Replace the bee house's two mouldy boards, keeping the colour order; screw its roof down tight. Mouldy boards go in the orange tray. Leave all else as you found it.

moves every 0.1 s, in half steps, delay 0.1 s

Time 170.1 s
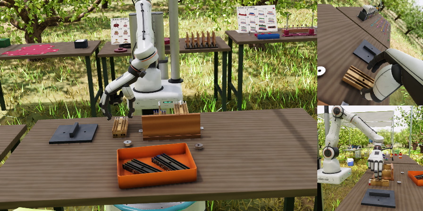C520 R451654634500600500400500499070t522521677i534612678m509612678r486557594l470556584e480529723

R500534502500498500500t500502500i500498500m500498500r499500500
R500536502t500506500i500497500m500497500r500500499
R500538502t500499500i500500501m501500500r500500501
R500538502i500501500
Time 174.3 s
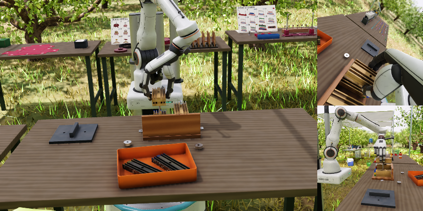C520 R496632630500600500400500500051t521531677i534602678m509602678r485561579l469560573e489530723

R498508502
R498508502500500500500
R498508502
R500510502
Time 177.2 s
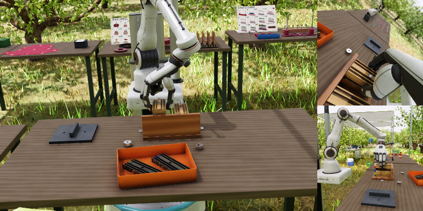C520 R495645630500600500400500499050t522531677i534602678m509602678r485561579l469560573e490531719

R498522502
R498516502
R498510502t501517496i499491498m500491497
R498504502t500506499i500497499m500497499
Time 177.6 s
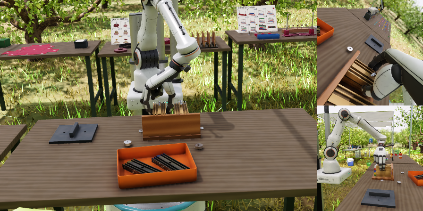C520 R495649630500600500400500499051t522531677i534602678m509602678r485561579l469560573e491532716

R496500501t500499500i500501500m500501500
Rt500499500i500502500m500502500
Rt500499500i500502500m500502500
Rt500499500i500503500m500502500
Rt500496500i500505500m500505500r500499502l500499502
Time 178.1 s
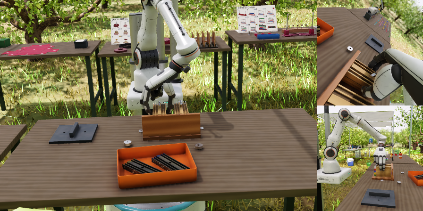C520 R495650630500600500400500499055t522528677i534604678m509604678r485561579l469560573e492532716

Rt500496500r500500505l500500504
Rr500498505l501498505
Rt500499500r500497509l502497508
R498490502l502496505
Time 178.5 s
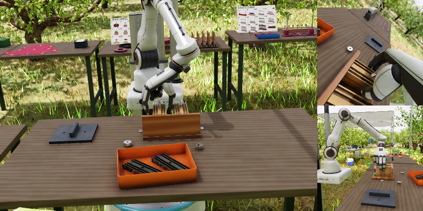C520 R495650630500600500400500499064t522524677i534609678m509609678r485560584l468559576e491532716

R498476502r500501505l500500504
R500460502r500500503l500500503
R500450502r500500503
R498456502
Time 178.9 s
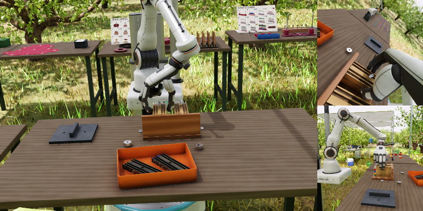C520 R495646630500600500400500499064t522524677i534609678m509609678r486558590l469556582e491531718

R498470502r500499502l501499501
R496466501
R492450501t500502500i500499500m500498500
R475434502t500507500i500493500m500493500
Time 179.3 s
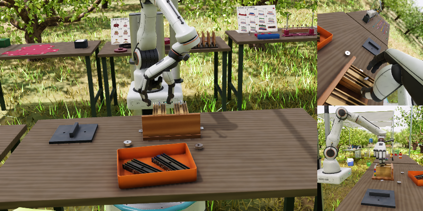C520 R495638630500600500400500499064t522524677i534609678m509609678r486557593l469555584e489530722

R453426502t500512500i500488500m500488500
R429436499t500512500i500488500m500488500
R409460500t500510500i500495500m500494500
R396486500500500502500t500503500i500495500m500495500
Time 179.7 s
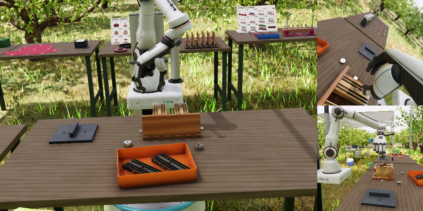C520 R486622630501600500400501499043t522534677i534598678m509598678r486557594l470555585e484528729

R394502499t499503500
R394516501t500503499i499497500m499496499r500500499l500500499
R396526501t499500500i500499500m500499500r500501500l501500500
R398532500t500501500r500501500
